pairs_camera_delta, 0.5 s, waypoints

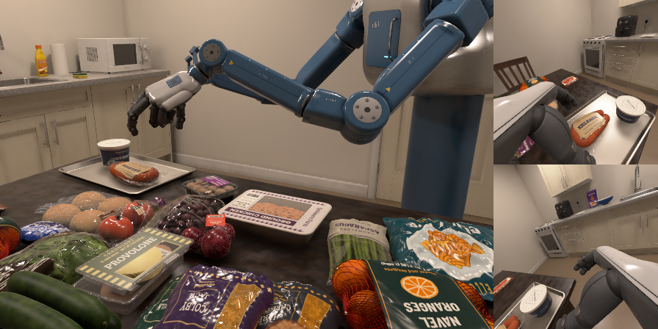R -378 -212 1543, -32 79 -52, -92 -12 38, 120, tips 21 -4 177, 34 137 178, 9 137 178, -14 57 94, -30 55 84. L -270 -117 1189, -30 74 60, 82 -13 56, 124, tips 21 6 176, 33 -139 178, 9 -139 178, -14 -57 94, -30 -55 85. Camera 1195, 0 -95 -31

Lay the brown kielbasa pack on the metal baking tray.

done
